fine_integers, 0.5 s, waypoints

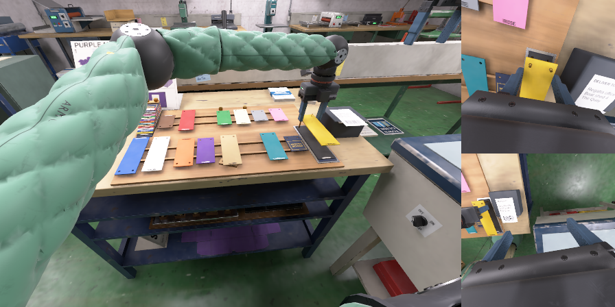R 598 -718 308, 0 0 -100, 0 -100 0, 110. L 643 -447 70, 0 0 -100, -13 -99 0, 57. Camera 142 -29 400, 74 -18 -65, -24 -97 -1
59829,-71848,30844,-31396,9,22,11000,64328,-44695,7006,-31314,2114,-13,5734

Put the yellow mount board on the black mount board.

59863,-71848,30818,-31386,6,30,11000,64351,-44756,2733,-31307,2118,10,5343
